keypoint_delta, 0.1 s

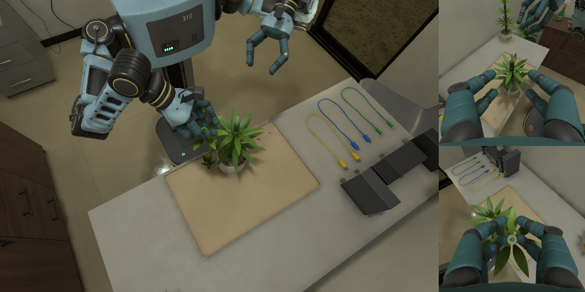R -21 505 282, 64 76 -10, -15 0 -99, 14, tips 19 -15 131, 19 15 131, -19 16 131, -19 -16 131. L 123 483 470, -36 58 -73, -90 0 44, 50, tips 19 33 131, 19 -33 131, -19 -33 131, -19 32 131. Base. Camera 908, 1 91 42, 100 -1 0

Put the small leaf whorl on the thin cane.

R551482531503499505501499496t500500500i500500500m500497499r500503499 L501500500495500502503500498i500500501m500500500r500500500 B500500500
